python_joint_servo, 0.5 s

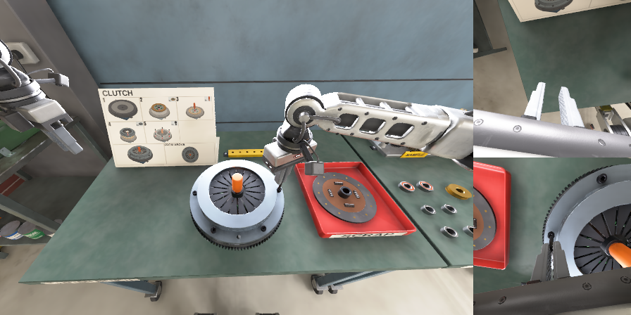R joints 83 39 -84 114 -94 93 -130, 385 -120 150, 0 0 -100, -43 90 0, 5. L joints 85 73 -71 95 -90 105 1, 420 418 233, 0 0 -100, -34 -94 1, 24. Torso joints 469. Base. Head 0 45. Camera 121 0 494, 71 0 -71, 0 -100 0
right.servo_j([1.446, 0.674, -1.474, 1.993, -1.648, 1.630, -2.275])
right.gripper.move(0.005)
left.servo_j([1.478, 1.279, -1.232, 1.656, -1.570, 1.825, 0.021])
left.gripper.move(0.024)
torso.move(0.469)
base.move(0.000, 0.000, 0.000)
head.move(0.001, 0.786)

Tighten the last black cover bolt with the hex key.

right.servo_j([1.441, 0.682, -1.473, 2.003, -1.658, 1.618, -2.340])
right.gripper.move(0.000)
